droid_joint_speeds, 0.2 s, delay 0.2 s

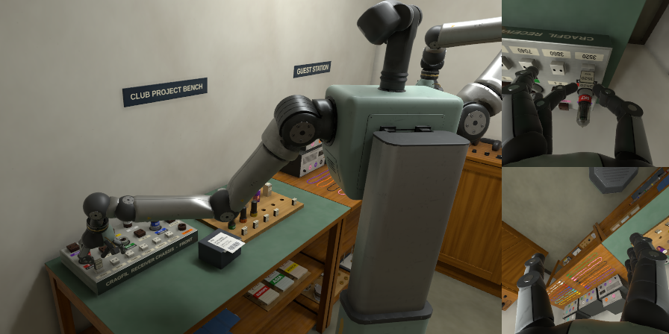R joints -9 138 24 121 -69 44 53, 416 -337 501, 0 0 -100, 0 100 0, 126, tips 0 -75 145, 23 74 147, 0 74 147, -23 74 147. L joints 16 26 95 75 -3 -91 -142, 187 816 111, 29 18 -94, -64 76 -6, 22, tips 0 20 145, 23 -76 145, 0 -19 146, -23 -78 145. Torso joints 871. Base. Camera -843 501 845, 91 -14 -38, -14 -99 4

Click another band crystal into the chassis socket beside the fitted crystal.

[0.00, 0.00, 0.00, 0.00, 0.00, 0.00, 0.01, 0.00, 0.000, 0.000, 0.000, 0.000, 0.000, 0.000, 0.000, 0.000, 0.000, 0.000, 0.000, 0.000, 0.06, -0.48, -0.32, 0.60, 0.05, -0.11, 0.25, 0.78, 0.000, 0.000, 0.000, 0.000, -0.063, -0.038, 0.000, 0.000, 0.000, 0.000, -0.057, -0.039, 0.000, 0.000, 0.000, 0.00]
